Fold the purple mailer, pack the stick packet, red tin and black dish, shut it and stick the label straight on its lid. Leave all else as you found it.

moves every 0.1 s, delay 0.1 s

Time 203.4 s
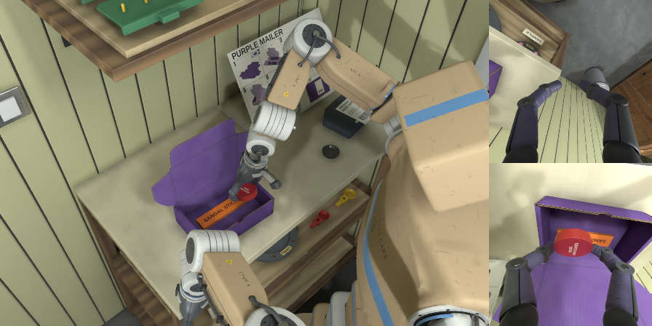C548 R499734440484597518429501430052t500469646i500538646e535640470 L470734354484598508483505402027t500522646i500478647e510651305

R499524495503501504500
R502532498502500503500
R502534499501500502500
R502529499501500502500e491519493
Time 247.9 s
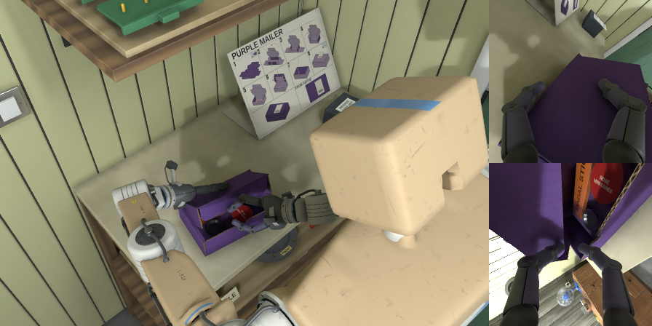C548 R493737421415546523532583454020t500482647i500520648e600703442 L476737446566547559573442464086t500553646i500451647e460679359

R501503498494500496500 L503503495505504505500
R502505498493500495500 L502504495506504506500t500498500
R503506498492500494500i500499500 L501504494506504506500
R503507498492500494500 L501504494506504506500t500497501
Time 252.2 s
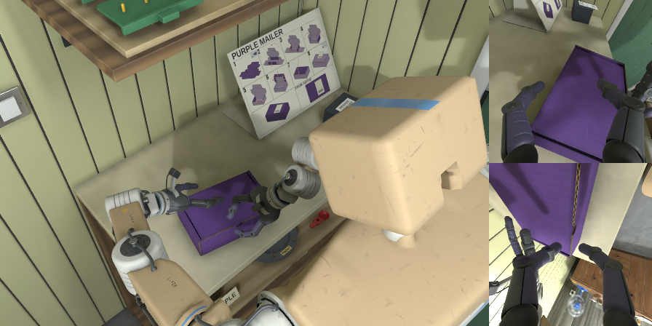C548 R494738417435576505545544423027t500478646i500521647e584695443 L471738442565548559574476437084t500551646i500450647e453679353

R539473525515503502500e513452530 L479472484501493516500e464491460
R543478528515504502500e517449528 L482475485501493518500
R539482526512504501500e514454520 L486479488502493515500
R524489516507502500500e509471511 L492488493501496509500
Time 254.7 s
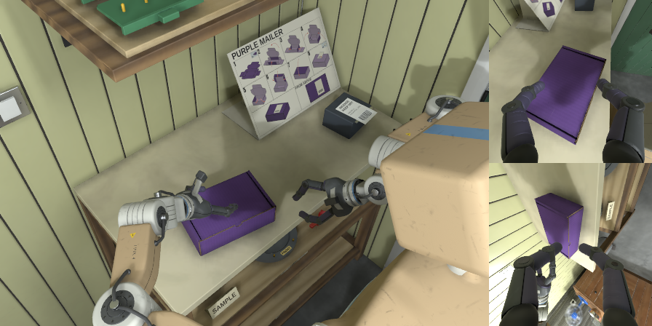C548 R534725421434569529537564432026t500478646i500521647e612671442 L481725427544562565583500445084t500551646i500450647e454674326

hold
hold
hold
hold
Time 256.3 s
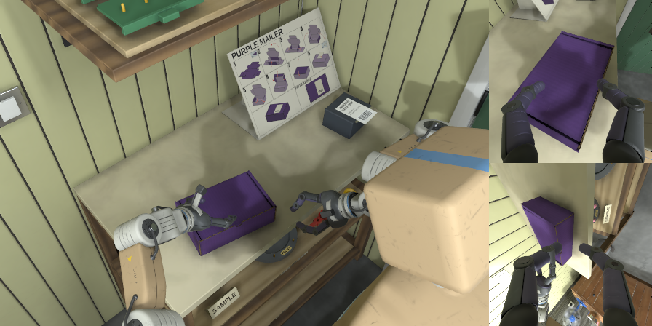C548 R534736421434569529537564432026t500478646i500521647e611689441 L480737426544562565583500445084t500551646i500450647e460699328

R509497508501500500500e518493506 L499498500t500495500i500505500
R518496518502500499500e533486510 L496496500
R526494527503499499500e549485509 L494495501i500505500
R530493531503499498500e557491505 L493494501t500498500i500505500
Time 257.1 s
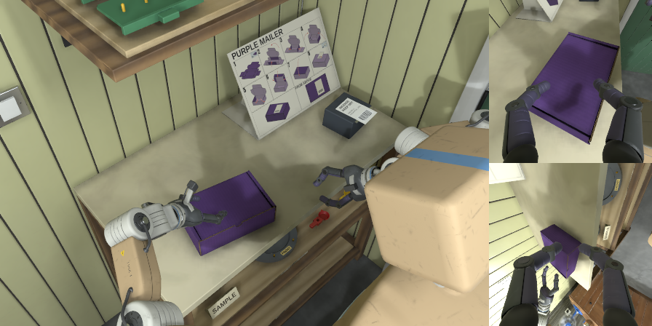C548 R552733442436569534540567438026t500478646i500521647e643683443 L475734428543562566584499445069t500545646i500460647e459695330

R542491547505498497500 L488492502i500505500
R544491550506498497500 L487493502i500505500
R544491550506499498500 L487493501500499501500i500505500
R544492550506499499500 L488493501i500505500
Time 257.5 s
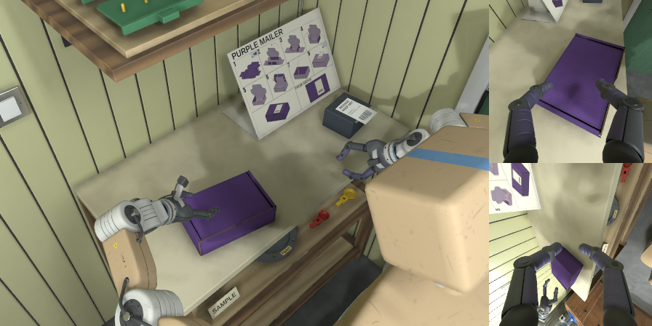C548 R570730464438569538544570444026t500478646i500521647e667678435 L469732429543562566584499445066t500548646i500465647e459689333

R543492550507499499500 L488493501i500505500
R541493549507499499500 L488493502i500505500
R540493548507499499500 L489493501i500505500
R537494545507499500500 L491494500500499500500i500505500
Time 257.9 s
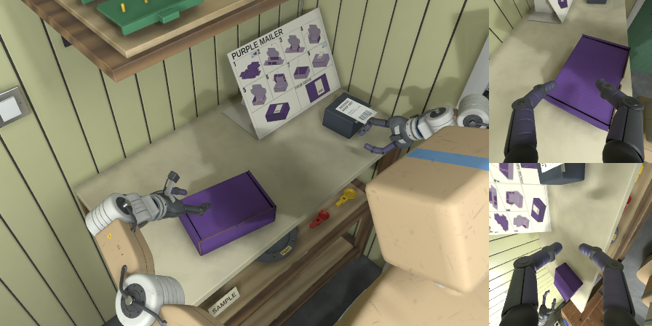C548 R588728485439566543546574451026t500478646i500521647e678673427 L464729431543562566584500446061t500548646i500471647e459683337

R534495543507500501500 L492495500i500505500
R531497541507500502500 L493495499i500505500
R527503538508500504500 L494495499i500505500
R522512533509500506500 L497497498i500505500
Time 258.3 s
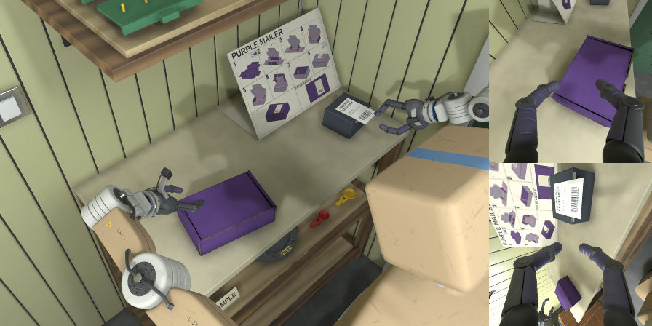C548 R602727505437560548545580459026t500478646i500521647e680672426 L460728432542562566584500446055t500548646i500477647e462676342

R518529530511500511500 Li500505500
R514540525513501513500 Li500505500
R509530512509501509500 L501498497i500506500
R503513502 Li500506500
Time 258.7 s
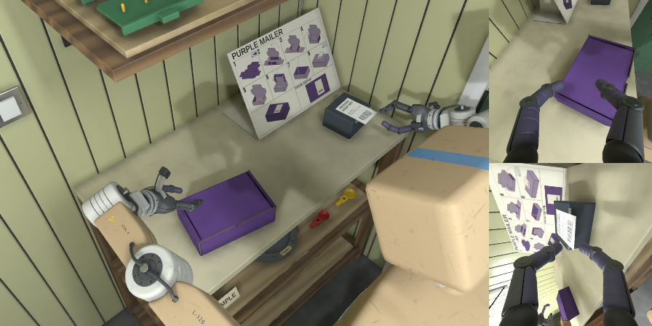C548 R609739517429543556533590472026t500479646i500521647e676680428 L459728432542562566584500446049t500548646i500483647e464674343

Li500506500
Li500506500
Li500506500
Li500506500
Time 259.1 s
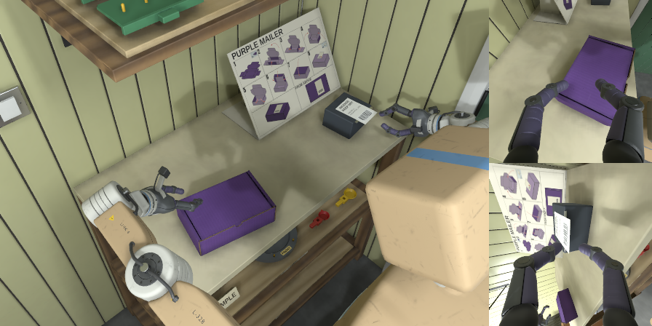C548 R609740517428541557531591473026t500479646i500521647e675684428 L459727432542562566584500446042t500548646i500490647e464674344

R499498499 Lt500495500i500505498
R498498498 Lt500496500i500503500
Lt500495500i500502500
Lt500495500
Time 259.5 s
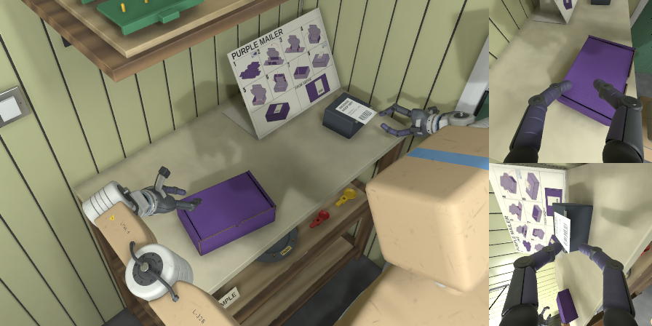C548 R609740517428541557531591473026t500479646i500521647e674684428 L459727432542562566584500446033t500545646i500495647e464674344

Lt500495500
Lt500495500
Lt500495500
Lt500495500
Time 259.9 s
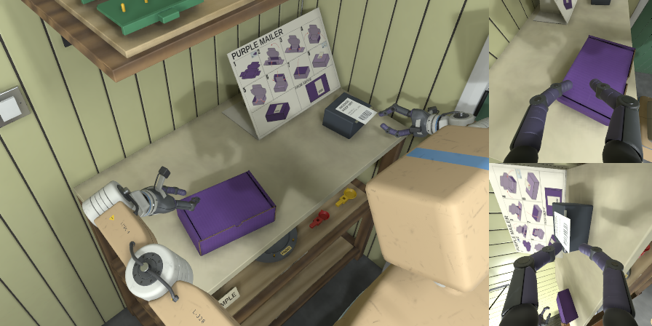C548 R609740517428541557531591473026t500479646i500521647e674684428 L459727432542562566584500446026t500538646i500496647e464674344

Lt500495500
Lt500495500
Lt500495500
Lt500495500
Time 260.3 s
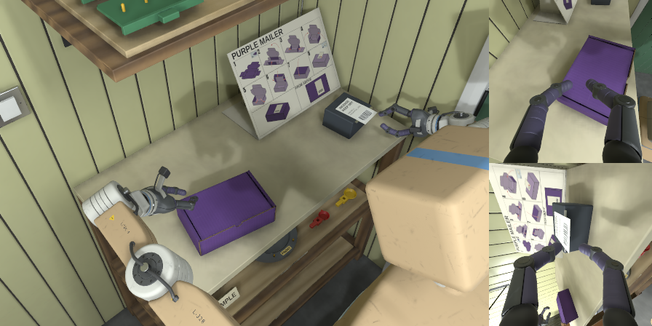C548 R609740517428541557531591473026t500479646i500521647e674684428 L459727432542562566584500446020t500532646i500496647e464674344

Lt500495500
Lt500494500
Lt500494500
Lt500494500
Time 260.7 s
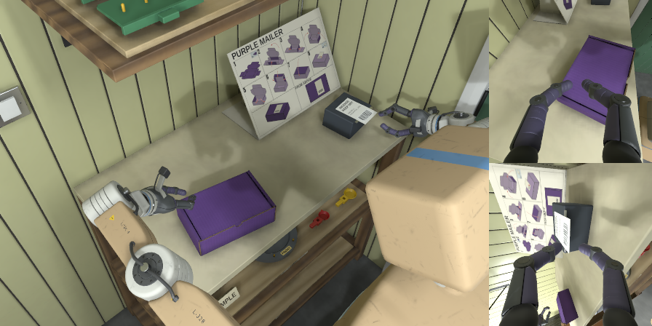C548 R609740517428541557531591473026t500479646i500521647e674684428 L459727432542562566584500446013t500525646i500496647e464674344

Lt500494500
Lt500494500
Lt500494500
R499498499 Lt500494500
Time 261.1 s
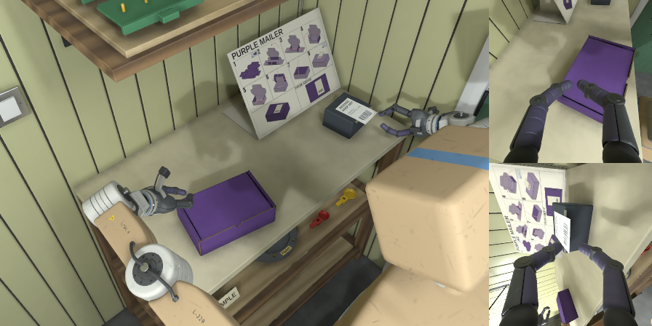C548 R609740517428541557531591473026t500479646i500521647e674684428 L459727432542562566584500446005t500517646i500496647e464674344

R495503503502500502500 Lt500494500
R489509507504500505500 Lt500494500
R486510509504500505500 Lt500494500
R485505510 Lt500494500
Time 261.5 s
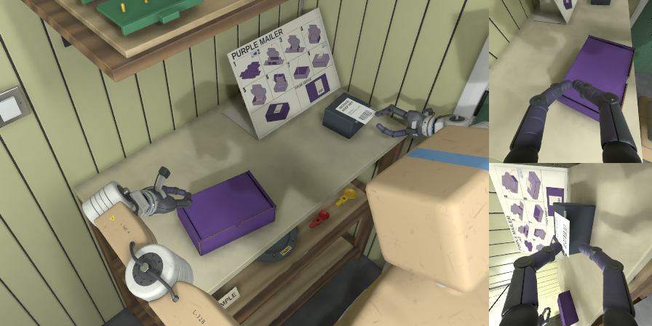C548 R606743520427536557527593476026t500479646i500521647e671687429 L459727432542562566584500446000t500510647i500496647e464674344

R486500509 Lt500490495i500514493
R488499508501500500500 Lt500492496i500513494
R493498505 Lt500497498i500506497
Li500505498
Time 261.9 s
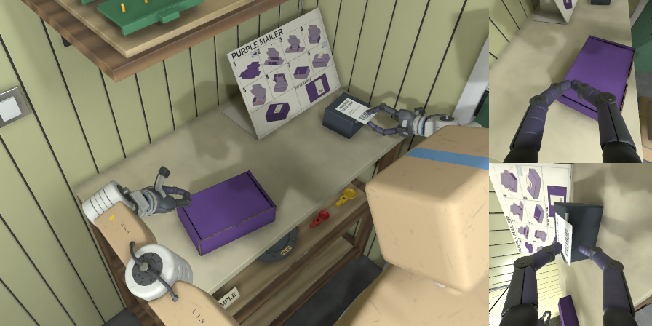C548 R600744524426534558526594478026t500479646i500521647e665692432 L459727432542562566584500446000t500508646i500496647e464674344

Lt500497499
Lt500497498
Li500505497
Lt500497498
Li500504498
R500497498
Lt500497499
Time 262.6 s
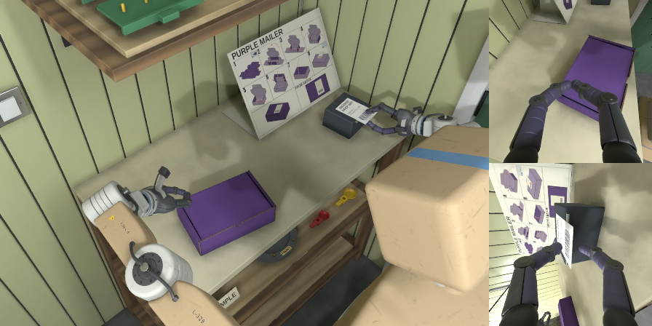C548 R600744525426534558526594478026t500479646i500521647e664692433 L459727432542562566584500446000t500509646i500496646e464674344

hold
hold
R500498498t500506500i500494500
hold
Rt500506500i500494500 Lt500498498
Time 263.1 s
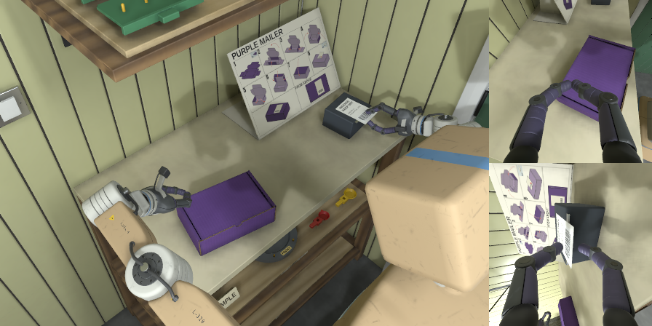C548 R600744525426534558526594478020t500482646i500519647e664692433 L459727432542562566584500446000t500509646i500496646e464674344

Rt500506500i500494500 Li500503498
Rt500506500i500494500 Lt500498499
Rt500506499i500494499
Rt500506499i500493499
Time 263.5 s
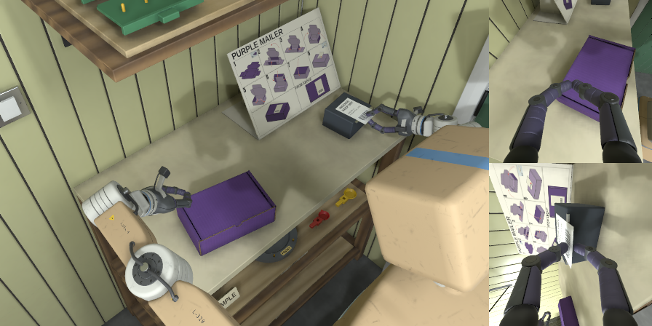C548 R600744525426534558526594478006t500489646i500512647e664692432 L459727432542562566584500446000t500509645i500496646e464674344

Rt500505500i500494500
R500496498t500499500i500495500
R499490498499500499500t500504498i500494497
R499484499498500498500t500509495i500488493
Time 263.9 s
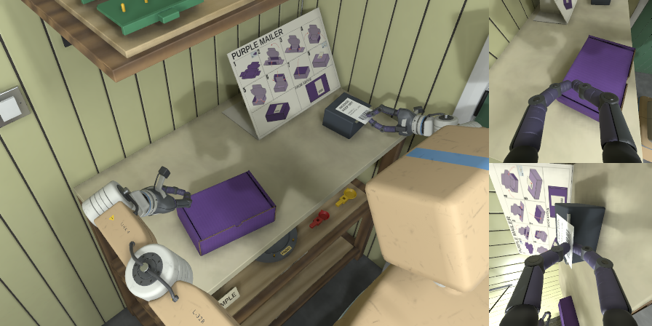C548 R600743524426534558526594478000t500491647i500507647e664692432 L459727432542562566584500446000t500509645i500495646e464674344

R499479498t500514493i500484490
R500474498499500499500
R501468497500500500500i500484492
R501466497501500501500e507483501
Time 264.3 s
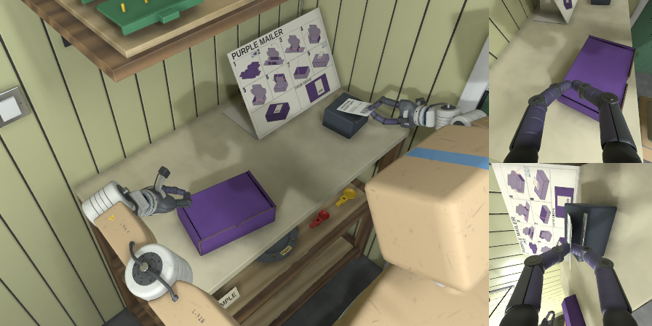C548 R600735525427537557528593476000t500494645i500505645e667687432 L459727432542562566584500446000t500509645i500495646e464674344

R500467498502500501500
R500473498502500501500
R500484498
R500493498500499501500
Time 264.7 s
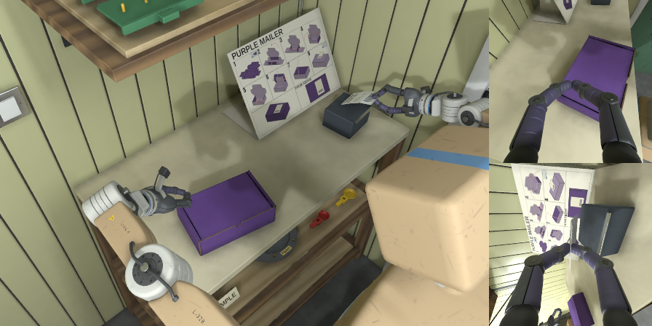C548 R600723524427535559526594478000t500494645i500506646e671680431 L459727432542562566584500446000t500509645i500495646e464674344

hold
hold
R490498489500501500500 L503499497
R480498479500503500500
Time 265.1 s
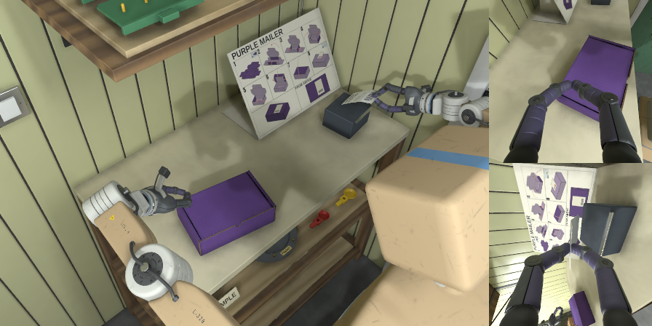C548 R600723524426534558526594477000t500494645i500506646e671680431 L459727432542562566584500446000t500509645i500495646e464674344

R472497471501504500500 L503499497
R468498465501504500500 L504499497
R463498460500504500500 L504499498
R459499456500505500500 L504499498
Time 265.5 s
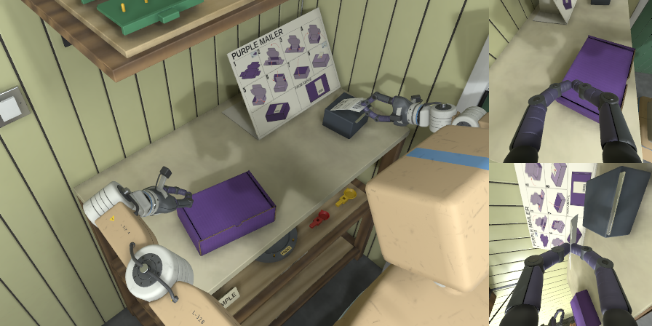C548 R588723512430534562525594477000t500494645i500506646e675679429 L460728432542562566584500446000t500509645i500495646e464674344

R455498453500505500500 L504499499t500497499
R452498450500506500500 L505500499i500504499
R450498449500506500500 L505500499501499500500
R448498448500507500500e462528516 L505500498
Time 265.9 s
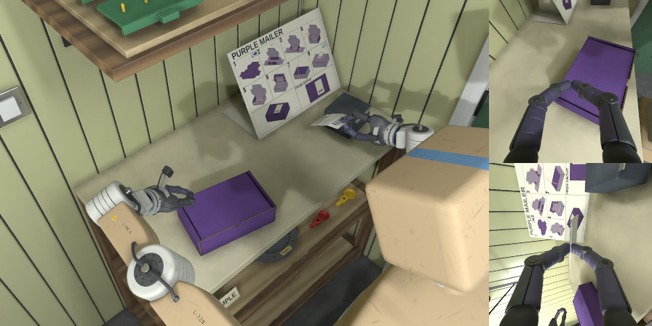C548 R569722492435534568523594474000t500494645i500506646e671683431 L461728433542562566584500446000t500509645i500495646e465674344

R450498450501506500500e453530516 L504500498
R454498454501506500500e446535511 L504499498e500501500
R465499464500505500500e449531506 L505499498e500502500
R479500477 Lt500498499
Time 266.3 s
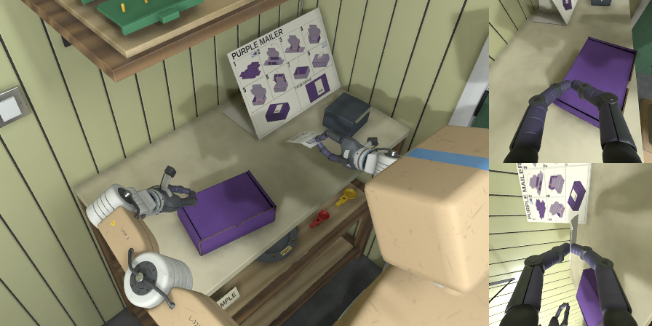C548 R549722472440534573521594473000t500494645i500506646e653695436 L462728434542562567585500447000t500509646i500495646e463677343

R487499486501502500500
R489499490 L504498498i500503498
R489499489500502500500
R489498489e468497505
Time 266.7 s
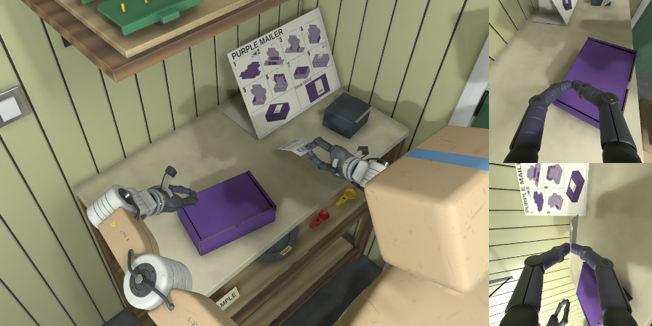C548 R543722467442534574520594472000t500494645i500505646e640701437 L463729434542562567585500447000t500509646i500496646e463677342

R490499488500502500500e463492506 L503498497
R490499488e458488505
R483500480498500501500e452468509 L503499497
R484500482499500500500e447438512
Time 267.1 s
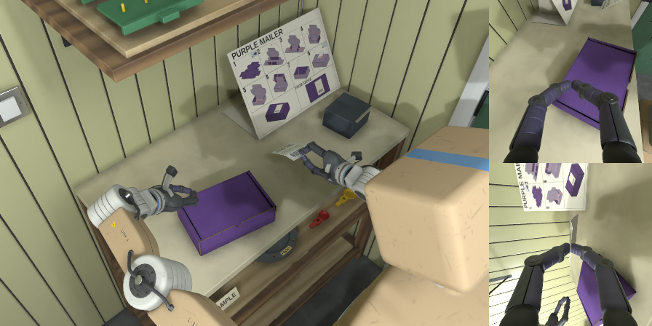C548 R538723462443535574520594471000t500494645i500505646e625698440 L463729434542561567585500447000t500509645i500495646e463678342

R481497480501504499500e436428502 L504499498
R470496469501506499500e435457486 L505500499
R458497457500505499500e449501478 L506500499
R454499454499504499500e463528477 L506499498
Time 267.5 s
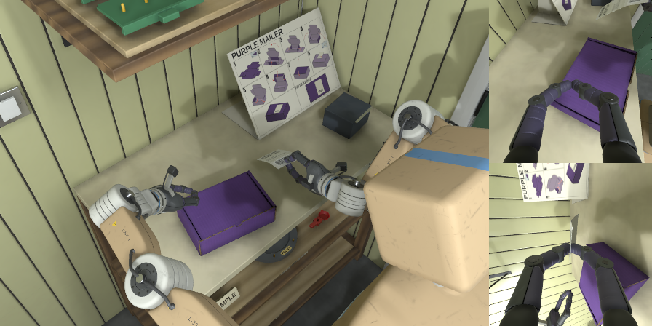C548 R526722452446533577518594472000t500494645i500506646e599673440 L463729435542561567585500447000t500509645i500495646e464678343

R458499462499503499500 L507499499
R460500467 L507500499
R460504472 L507500500
R459509475500500500500 L506499499
